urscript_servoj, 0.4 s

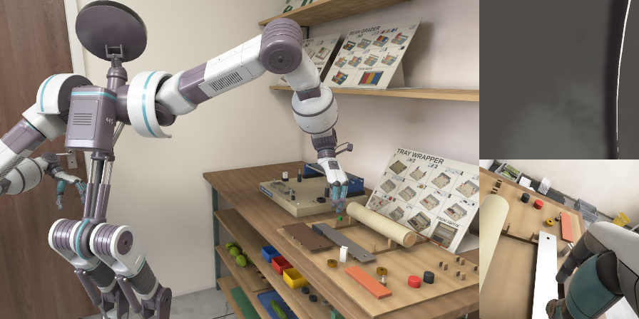R joints 55 119 -80 109 87 -78 158, 140 -814 942, 0 0 -100, -96 -29 0, 15, tips 21 33 153, 23 83 155, 9 54 93. L joints -25 31 34 130 98 -102 -63, 154 341 844, -36 -28 -89, -25 95 -19, 93, tips 21 -1 153, 30 -115 154, 6 -115 154. Torso joints 495. Base. Camera -1045 -809 1397, 93 27 -24, 28 -96 -2
servoj([0.9557, 2.0774, -1.3930, 1.8951, 1.5127, -1.3588, 2.7620]) # right
rq_move(223) # right
set_thumb([0.021, 0.033, 0.153]) # right
set_index([0.023, 0.083, 0.155]) # right
set_middle([0.009, 0.054, 0.093]) # right
servoj([-0.4420, 0.5330, 0.5938, 2.2713, 1.7092, -1.7873, -1.0954]) # left
rq_move(56) # left
set_thumb([0.021, -0.001, 0.153]) # left
set_index([0.030, -0.115, 0.154]) # left
set_middle([0.006, -0.115, 0.154]) # left
set_torso([0.495])
set_base([0.000, 0.000, 0.0000])

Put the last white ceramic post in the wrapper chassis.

servoj([1.0063, 2.1220, -1.5990, 1.7745, 1.7043, -1.2952, 2.8200]) # right
rq_move(222) # right
set_index([0.022, 0.083, 0.155]) # right
servoj([-0.4411, 0.5339, 0.5918, 2.2703, 1.7082, -1.7875, -1.0944]) # left
set_thumb([0.022, -0.002, 0.153]) # left
set_base([0.000, 0.000, 0.0001])
